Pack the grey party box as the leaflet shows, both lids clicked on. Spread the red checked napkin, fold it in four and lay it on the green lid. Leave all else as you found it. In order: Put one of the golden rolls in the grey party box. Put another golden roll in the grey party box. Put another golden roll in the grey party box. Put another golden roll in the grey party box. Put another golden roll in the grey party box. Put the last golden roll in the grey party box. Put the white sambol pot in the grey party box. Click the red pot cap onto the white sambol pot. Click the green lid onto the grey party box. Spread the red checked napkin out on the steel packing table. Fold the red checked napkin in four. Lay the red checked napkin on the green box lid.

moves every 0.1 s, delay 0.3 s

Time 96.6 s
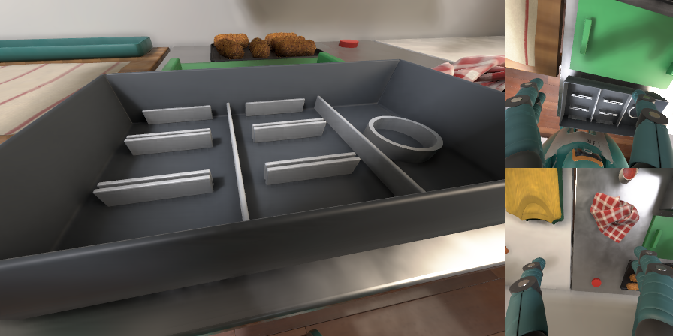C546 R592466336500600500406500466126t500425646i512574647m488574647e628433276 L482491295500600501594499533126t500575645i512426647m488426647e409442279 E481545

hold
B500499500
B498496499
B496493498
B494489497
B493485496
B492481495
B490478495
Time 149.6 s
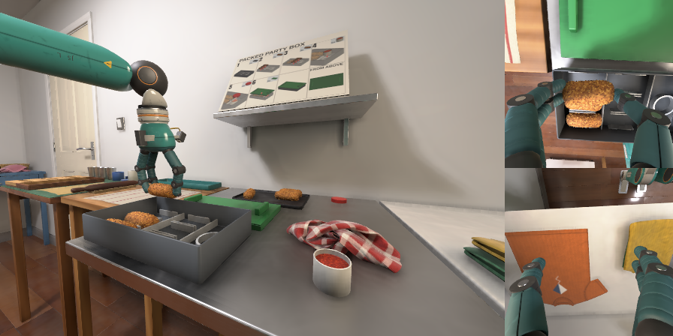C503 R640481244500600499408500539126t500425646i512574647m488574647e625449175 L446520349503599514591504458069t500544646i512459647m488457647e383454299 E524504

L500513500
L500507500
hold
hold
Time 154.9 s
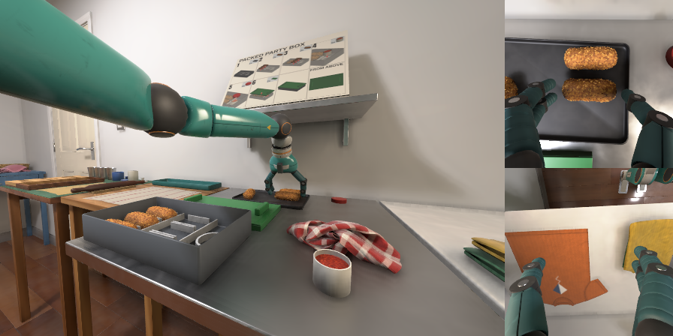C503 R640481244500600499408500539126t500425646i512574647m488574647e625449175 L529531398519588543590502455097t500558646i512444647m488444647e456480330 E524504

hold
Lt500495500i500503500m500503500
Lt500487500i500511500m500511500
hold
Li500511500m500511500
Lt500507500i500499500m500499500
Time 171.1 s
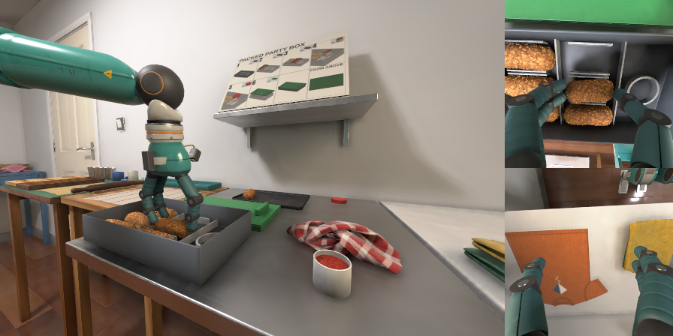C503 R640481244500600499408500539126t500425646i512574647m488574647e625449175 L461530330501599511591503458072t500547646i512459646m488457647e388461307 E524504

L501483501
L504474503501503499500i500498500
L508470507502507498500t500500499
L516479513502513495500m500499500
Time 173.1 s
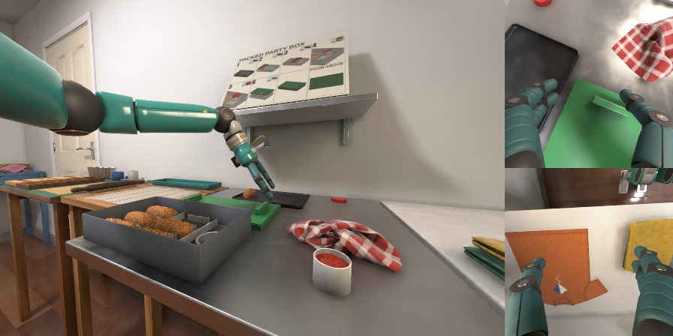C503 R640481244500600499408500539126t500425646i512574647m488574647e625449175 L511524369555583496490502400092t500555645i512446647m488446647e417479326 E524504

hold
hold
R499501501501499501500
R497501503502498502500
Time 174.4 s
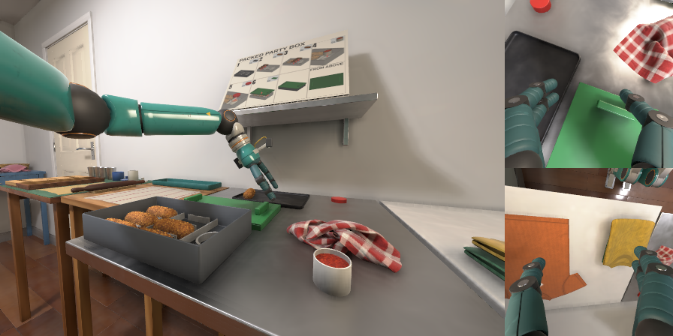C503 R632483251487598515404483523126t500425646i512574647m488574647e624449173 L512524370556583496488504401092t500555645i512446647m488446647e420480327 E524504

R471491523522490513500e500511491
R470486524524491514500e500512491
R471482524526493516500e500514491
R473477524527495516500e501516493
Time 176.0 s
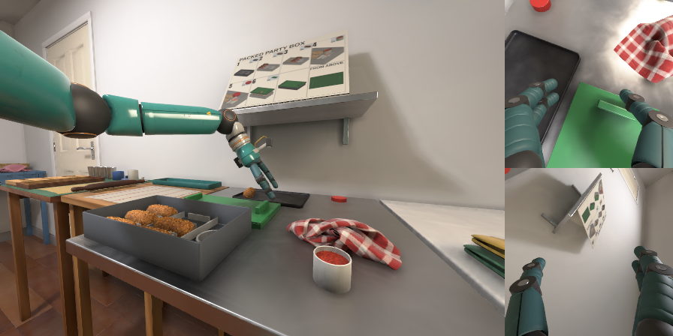C503 R608450292458478588441433456126t500425646i512574647m488574647e627478167 L512524370556583496488503401092t500555645i512446647m488446647e420480327 E524504

R492552530480509512500e504521524
R485551528479505508500e503519528
R480550526478501504500e503515531
R478544523479499500500e504508531
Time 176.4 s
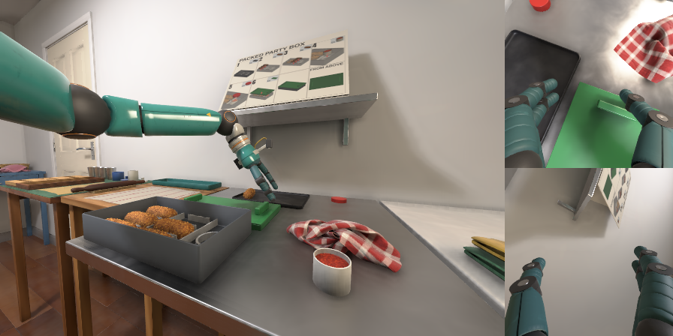C503 R613464305485482597454414477126t500425646i512574647m488574647e628490175 L512525370556583496488503401092t500555645i512446647m488446647e420481327 E524504

R478538520480499497500e504504533
R479531518481498495500e503500535
R480526516482497493500e503497534
R481523513483496492500e502494533
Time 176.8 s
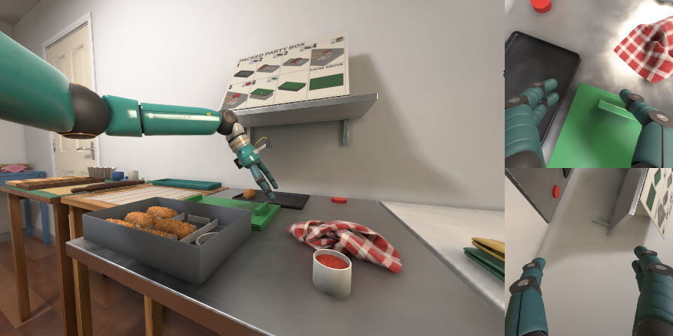C503 R606486316489511599460409506126t500425646i512574647m488574647e629498188 L512525370556583496488504401092t500555645i512446647m488446647e420481327 E524504

R481521510483495491500e501493533
R481518507484495490500
R482517504484495489500
R484514502484494488500
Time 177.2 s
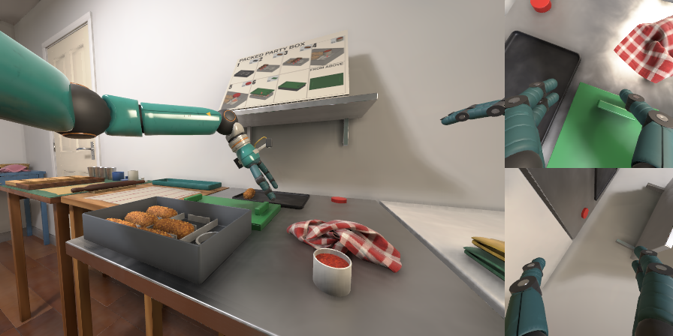C503 R597498323488538592450418527126t500425646i512574647m488574647e630497202 L512524370556583496488504401092t500555645i512446647m488446647e420480327 E524504

R485512500485493488500
R487510498486493488500e497485526
R489507496486494488500e497482525
R491505494487494488500e496483523
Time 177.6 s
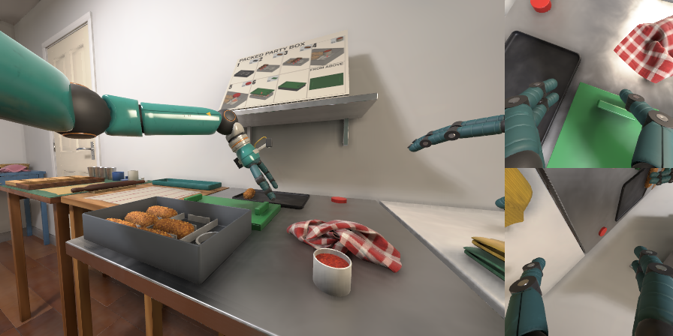C503 R590506324490560579436435541126t500425646i512574647m488574647e630493216 L512524370556583496488504401092t500555645i512446647m488446647e420480327 E524504

R493504493488494488500e496485520
R496502493489495488500e496485518
R497500493490496489500e495485518
R498499493490496490500e496486515
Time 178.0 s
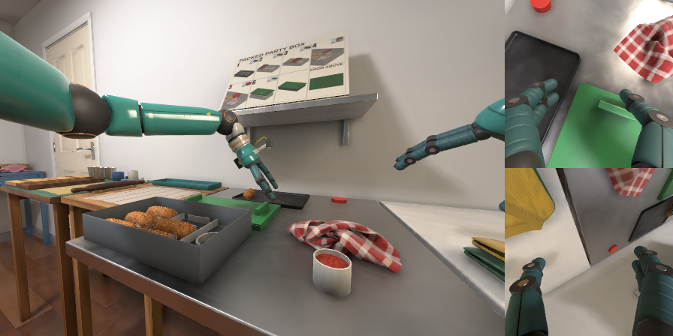C503 R585510322496576565422457545126t500425646i512574647m488574647e629487226 L512524370556583496488504401092t500555645i512446647m488446647e420480327 E524504

R499498493491496490500e496487513
R501497494492496491500e497487510
R501497494493497492500e496489510
R501498495494498493500e497491508
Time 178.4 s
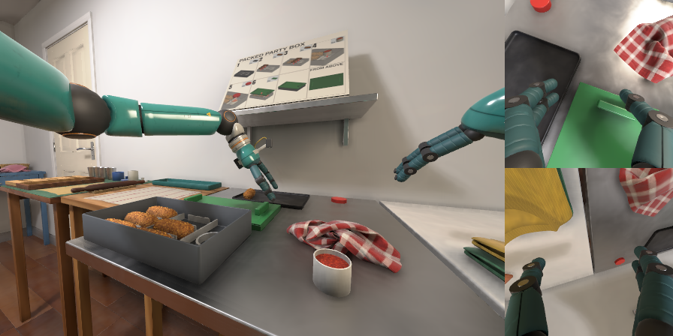C503 R584511319505585552413478544126t500425646i512574647m488574647e627480233 L512524370556583496488504401092t500555645i512446647m488446647e420480327 E524504

R501497496496499495500e497492507
R501498496496499496500e498493505
R501498497497499497500
R501498499499499498500
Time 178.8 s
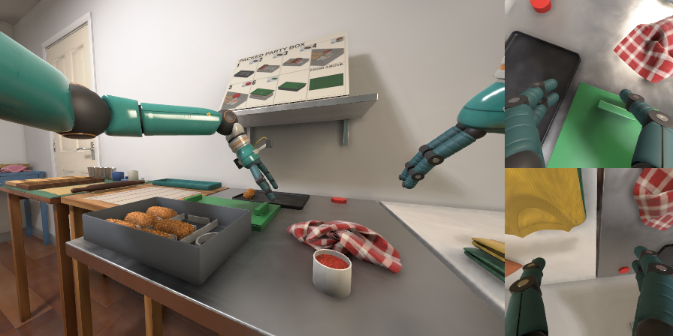C503 R584510316514589544409494542126t500425646i512574647m488574647e625476238 L512524370556583496488504401092t500555645i512446647m488446647e420480327 E524504

hold
R500500500
hold
hold
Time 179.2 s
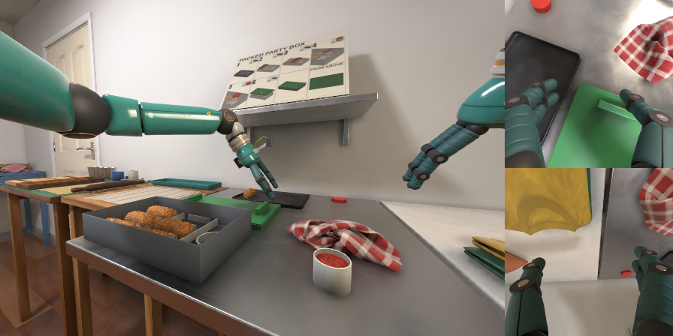C503 R585509315517590540409500540126t500425646i512574647m488574647e625473239 L512524370556583496488504401092t500555645i512446647m488446647e420480327 E524504

R501504505500500499500t500506500i500494500m500494500
R503509512501500499500t500512500i500488500m500488500
R505515522503500499500
R507520529505500498500t500510499i500490499m500489499
R509523534506500497500t500507500i500489500m500489500
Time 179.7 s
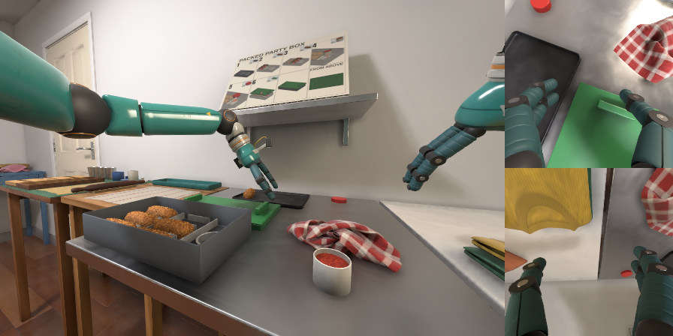C503 R585510317518590541408500540125t500428646i512570647m488570647e625474240 L512524370556583496488504401092t500555645i512446647m488446647e420480327 E524504

R510523537506500497500t500506500i500489500m500489500
R511521536505500497500t500505500i500488500m500488500
R511518533505500498500t500506500i500489500m500489500
R510513526504500499500t500507500i500490500m500490500
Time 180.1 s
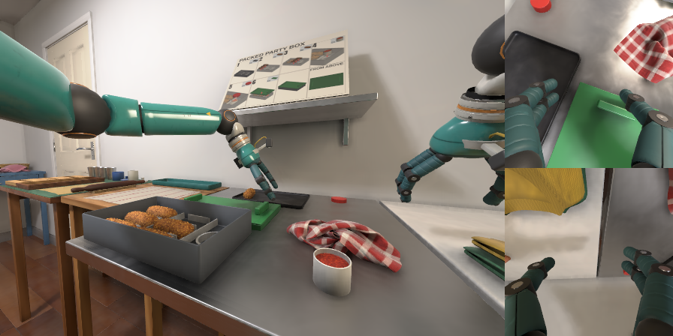C503 R589518330521586547409500540098t500441646i512556647m488556647e622479244 L512524370556583496488504401092t500555645i512446647m488446647e420480327 E524504

R508508517503500499500t500508500i500495500m500495500
R504503508t500509500i500496500m500496500
Rt500509500m500498500
Rt500503500i500494500m500494500
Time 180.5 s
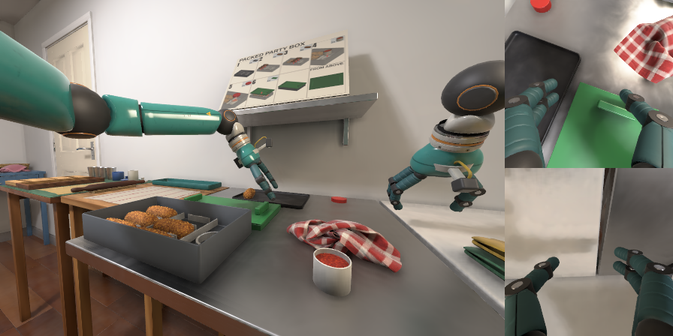C503 R593525342523583551409500541079t500448646i512544647m488543647e618484249 L512524370556583496488504401092t500555645i512446647m488446647e420480327 E524504

R500500500t500499500i500499500m500499500
Rt500503500i500497500m500497500
Rt500503500i500502500m500502500 B502503500
B507509500
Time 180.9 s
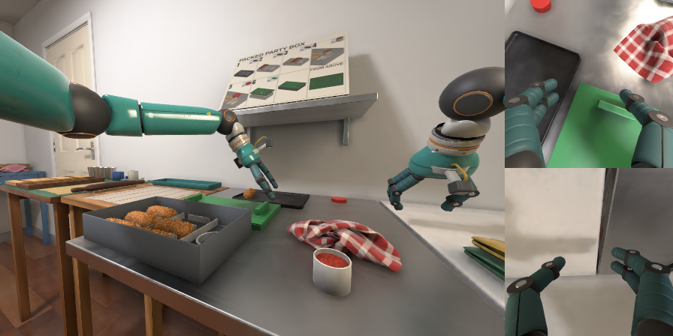C503 R594526344523582552409500541067t500456646i512540647m488540647e618485249 L512524370556583496488504401092t500555645i512446647m488446647e420480327 E524504

B512516500
B516522500
B519527500
B522531500
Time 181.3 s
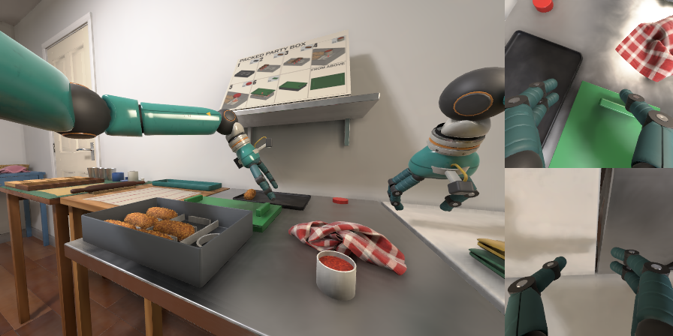C503 R593526345523582552409500541066t500458646i512540647m488540647e617485250 L512524371556583497488504401092t500555645i512446647m488446647e420480328 E524504

B523534500
B524535500
B525535500
R500500500 B524533500
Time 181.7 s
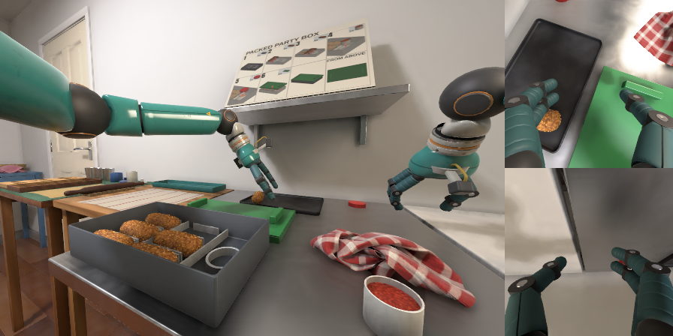C504 R596524344524582552409500541066t500458646i512541647m488541647e620484248 L514523371556583496487504401092t500555645i512446647m488446647e423479327 E524504

B521530500
B519527500
B515522500
B511516500
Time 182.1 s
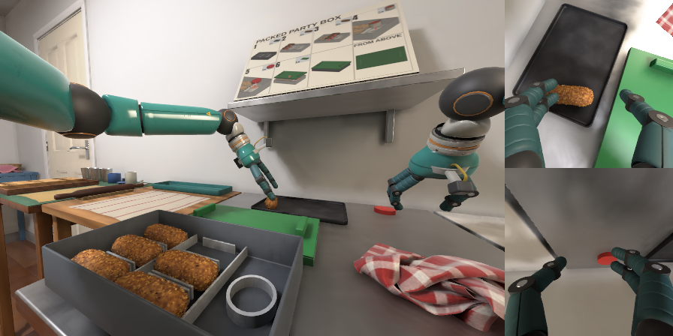C504 R594525343524582552409500541066t500458646i512541647m488541647e619484247 L513524370556583496488504401092t500555645i512446647m488446647e421480325 E524504

B507509500
hold
hold
hold
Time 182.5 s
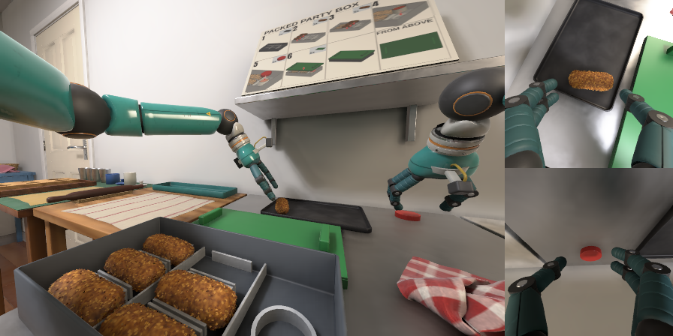C504 R597524341524582552409500541066t500458646i512541647m488541647e622483245 L516522367556583496488503401092t500555645i512446647m488446647e424478324 E524504

hold
hold
hold
hold
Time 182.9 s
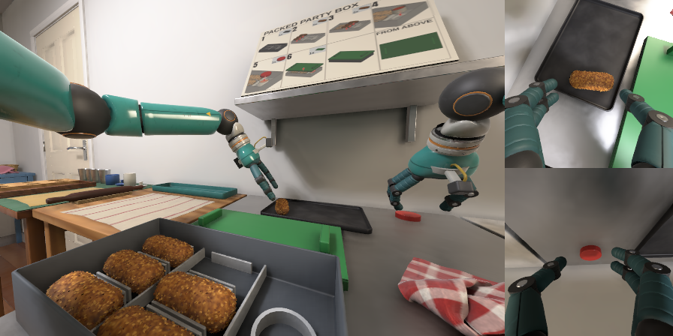C504 R598524340523582552409500541066t500458646i512541647m488541647e621483246 L516522366556583496488504401092t500555645i512446647m488446647e424478324 E524504

R501502503497500501500t500501500i500499500m500499500
R503505507493500503500t500505500i500496500m500496500
R504507511490500505500t500502500i500498500m500498500
R505509514487500507500t500505499i500496499m500496499
R506510515486500508500t500499500i500501500m500501500
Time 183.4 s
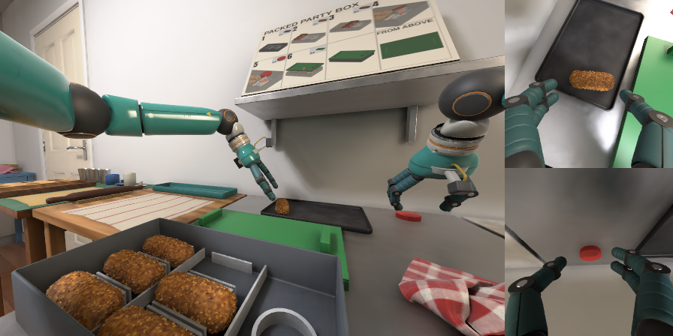C504 R598524341523583551409500541066t500458646i512541647m488541647e621483247 L516522366556583496488504401092t500555645i512446647m488446647e424478324 E524504

R506511516486500507500i500501500m500501500
R506511516486499507500t500498500
R506510515486500506500
R506509513489500505500
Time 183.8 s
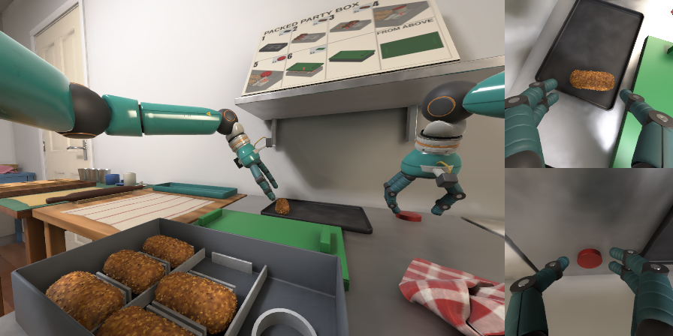C504 R600528346515593535409499541058t500462645i512538646m488537646e614482255 L516522367556583496488504401092t500555645i512446647m488446647e424478324 E524504

R504507509492500504500
R503505503495501502500
hold
R502503500
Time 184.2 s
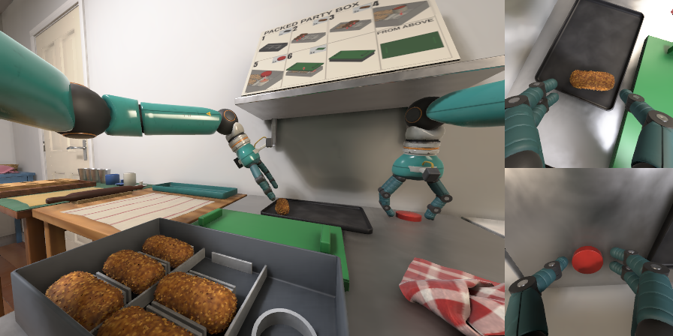C504 R602533352505599516408498540062t500460645i512539647m488539647e599479268 L516522366556583496488504401092t500555645i512446647m488446647e424478324 E524504

hold
hold
R503502500t500503500i500497500m500497500
R503501500t500505500i500495500m500495500
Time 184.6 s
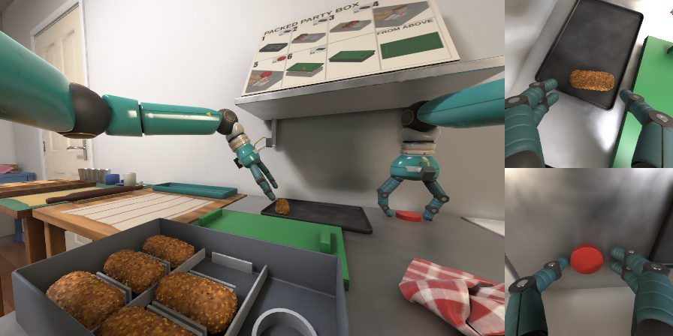C504 R602533353503599512409498541062t500460645i512539646m488539647e592477272 L516522366556583496488504401092t500555645i512446647m488446647e424478324 E524504

hold
Rt500505500i500495500m500495500
Rt500505500i500495500m500495500
Rt500505500m500495500
Rt500505500i500495500m500495500
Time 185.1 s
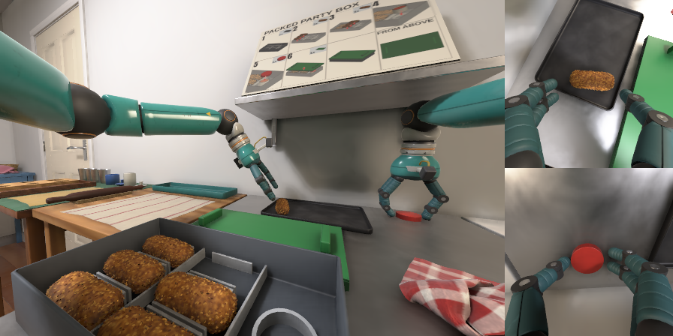C504 R603533353503599512409498541054t500464645i512536646m488535647e592477272 L516522366556583496488504401092t500555645i512446647m488446647e424478324 E524504

R501501500t500505500i500495500m500495500
Rt500501500m500499500
Rt500499500i500495500
R500499498504500498500t500501500i500501500
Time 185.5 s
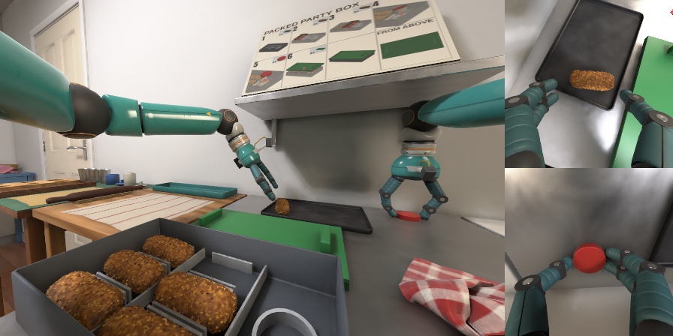C504 R603533353503599512409498541046t500469645i512532646m488530647e592477272 L516522366556583496488504401092t500555645i512446647m488446647e424478324 E524504

R498497494507500496500t500511497i500494499m500491498
R496495487509500496500t500522494i500487497m500484496
R492494481510500496500t500528490i500480495m500479494
R490494478510500495500t500525491m500478494
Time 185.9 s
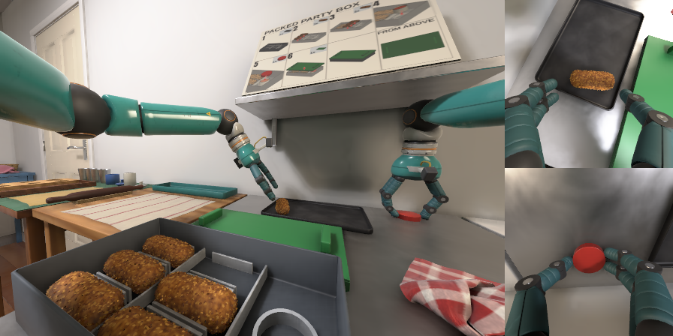C504 R603533352505599515409498541045t500468646i512530646m488530647e595478270 L516522367556583496488504401092t500555645i512446647m488446647e424478324 E524504

R486492473511500494500i500479494m500481495e532501469
R482490467511500494500t500516495i500483496m500486496
R478487462510499495500t500517495m500485496
R473479464506499498500t500519494i500480495m500483495
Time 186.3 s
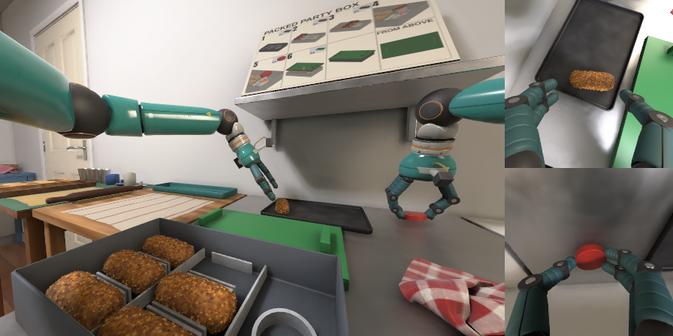C504 R599530344513595530409499541037t500474644i512530646m488527647e611482258 L516522366556583496488504401092t500555645i512446647m488446647e424478324 E524504

R470475466t500522492i500478494m500481494
R469474469t500524491m500480493
R472476473
R480481480
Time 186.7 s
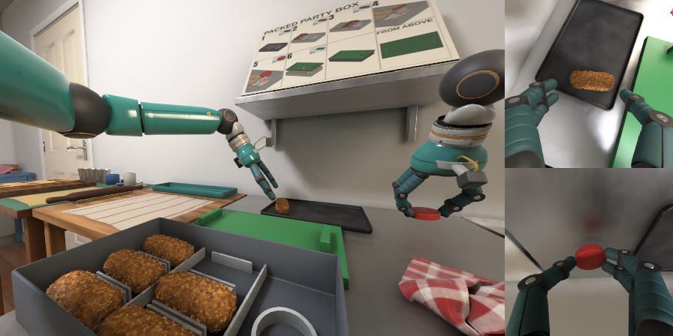C504 R590523329518589541409500541038t500473645i512529646m488526647e622481246 L516522367556583496488504401092t500555645i512446647m488446647e424478324 E524504

R487488488
R494495495499500500500t500522492i500479494m500481494
R498499499t500516495i500484496m500486496
hold
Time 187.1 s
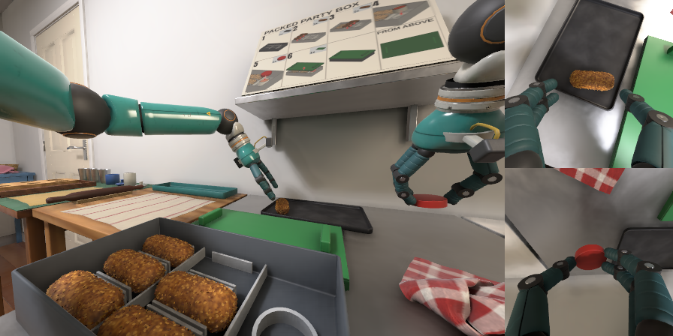C504 R580514319518589541409500541037t500474645i512529646m488526647e623477245 L516522367556583496488504401092t500555645i512446647m488446647e424478324 E524504

hold
L506503499500502500500t500501500i500499500
L512506498500504500500
L514512498500504500500
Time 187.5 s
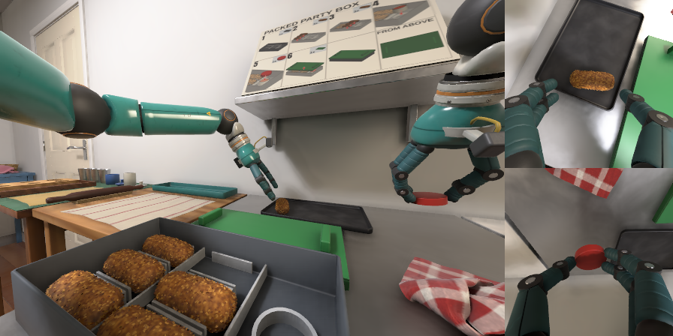C504 R579513318518590540409500541038t500473645i512529646m488526647e622476246 L516522366556583496488504401092t500555645i512446647m488446647e424478324 E524504

L513516498500504500500
L509517498
L506514499
L502508500
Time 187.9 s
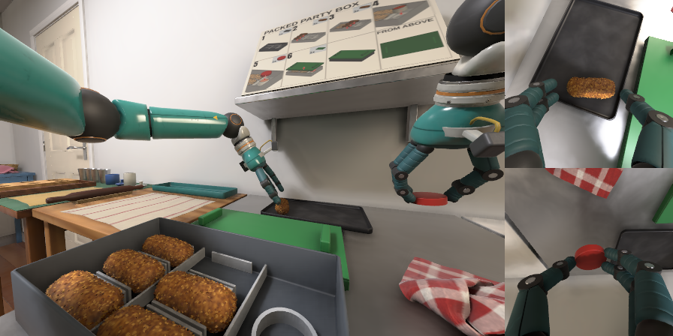C504 R579513318518590540409500541038t500473645i512529646m488526647e622476246 L521526366556583493483504402093t500556645i512446647m488446647e428480325 E524504

L500503500
hold
hold
L500500500t500495500i500504500m500503500
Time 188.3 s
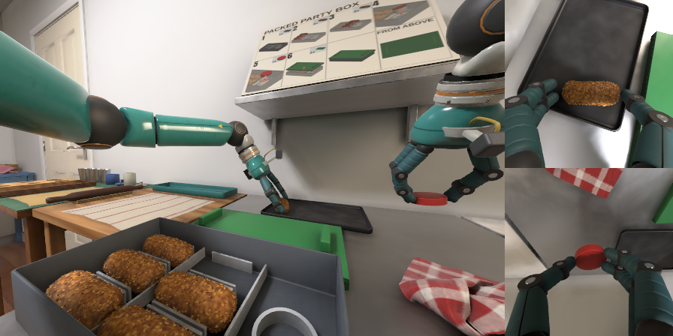C504 R579513318518590540409500541038t500473645i512529646m488526647e622476246 L523530365556583492481504402093t500556645i512446647m488446647e431483325 E524504

Lt500487500i500512500m500511500
hold
Li500512500m500511500
Lt500503500i500499500m500501500
Lt500499501i500501500m500503500
Lm500502500
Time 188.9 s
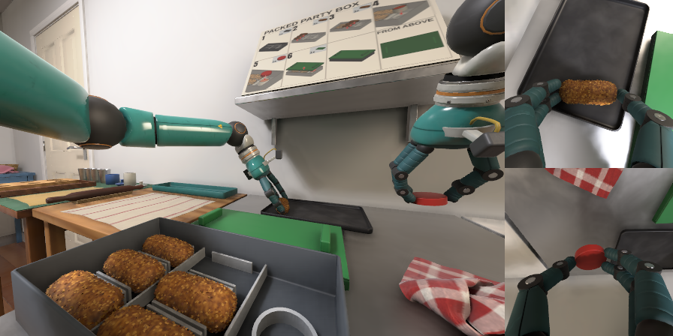C504 R579513318518590540409500541038t500473645i512529646m488526647e622476246 L523530365555583493481504402079t500548645i512453647m488452647e430483325 E524504

Lt500493500i500505500m500504500
Lm500505500
L500501500i500505500
L500502500i500505500m500506500
hold
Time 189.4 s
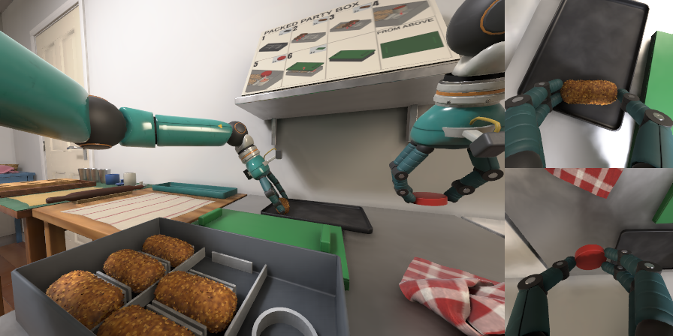C504 R579513318518590540409500541038t500473645i512529646m488526647e622476246 L523530365555583492481504402077t500548646i512455647m488453647e430483325 E524504

L500502500
hold
L500501500
L498494498t500494500i500505500m500505500
L494485494
L485477487
L474475480
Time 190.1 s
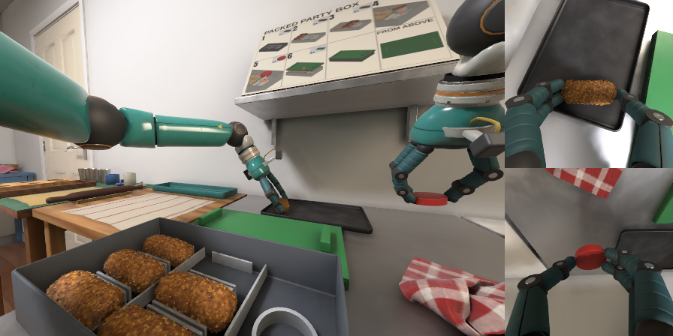C504 R579513318518590540409500541038t500473645i512529646m488526647e622476246 L523531365556583493481504402075t500547646i512457647m488455647e430483325 E524504

L464479475499497501500m500506500
L459484473498493503500
L458487474497486505500
L459490477496479508500
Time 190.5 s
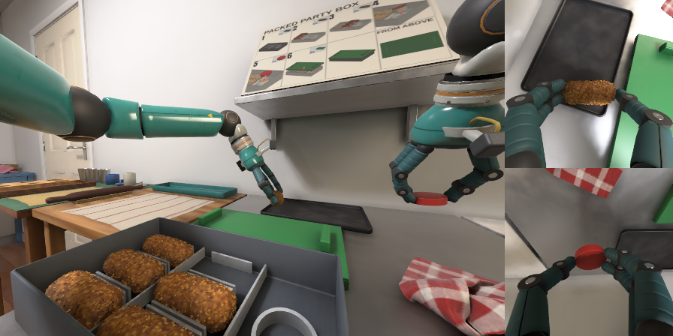C504 R579513318518590540409500541038t500473645i512529646m488526647e622476246 L517523360555583493482504402073t500546646i512458647m488455647e422479323 E524504

L464493482495474509500
L468495486494472510500t500494500i500504500
L472496489494472510500e489480488
L475497490495472510500
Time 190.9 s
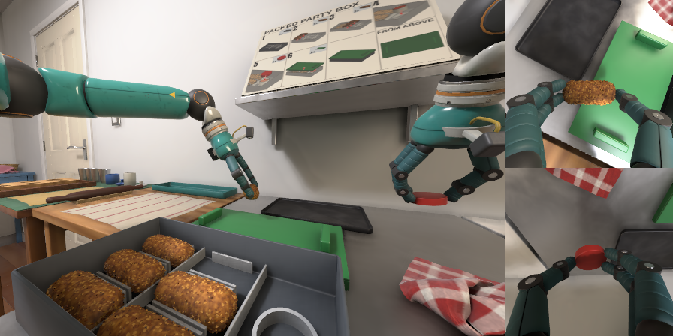C504 R579513318518590540409500541038t500473645i512529646m488526647e622476246 L499517349550587501502500400072t500546646i512458647m488456647e403469314 E524504

L476497491495472511500
L475497491494472511500
L475497492494472510500
L476498492495472510500
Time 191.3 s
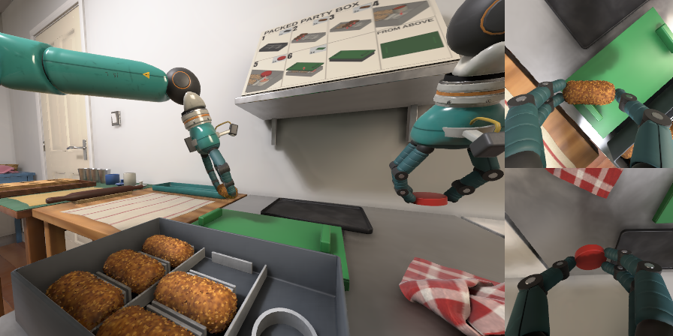C504 R579513318518590540409500541038t500473645i512529646m488526647e622476246 L486516344534593512542496410071t500545646i512459647m488456647e397461309 E524504

L478498492495474509500t500494499m500506499
L481498493496478508500
L486498496497484506500
L491499497498489504500
